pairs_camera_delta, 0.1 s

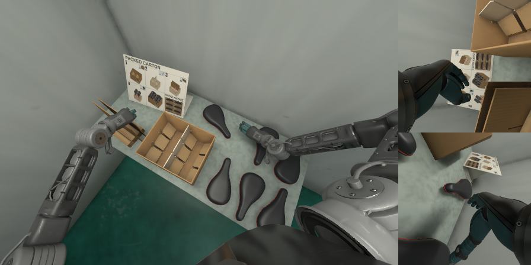R 304 -2 836, 31 -21 93, -87 -46 19, 96, tips 15 -26 115, 21 120 115, 4 120 117, -13 121 113. L -347 -78 714, -34 -27 90, -83 54 -15, 19, tips 14 -30 124, 23 -64 125, 6 -64 125, -10 -40 66. Base. Head -30 68. Camera 895, 0 -38 -93

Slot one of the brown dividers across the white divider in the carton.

R: position x=+0 y=+0 z=+0 thumb thumb_x=+0 thumb_y=-1 thumb_z=+0 index index_x=+0 index_y=+0 index_z=+1 middle middle_x=+0 middle_y=+0 middle_z=+0 ring ring_x=+0 ring_y=+0 ring_z=+0 | L: position x=-28 y=-14 z=+17 rotation rx=-0.3 ry=-3.5 rz=-8.5 grip=-1 thumb thumb_x=+0 thumb_y=+1 thumb_z=+0 index index_x=+0 index_y=+0 index_z=+0 middle middle_x=+0 middle_y=+0 middle_z=+0 ring ring_x=+0 ring_y=+0 ring_z=-1 | head pan=-0.2 tilt=+0.0
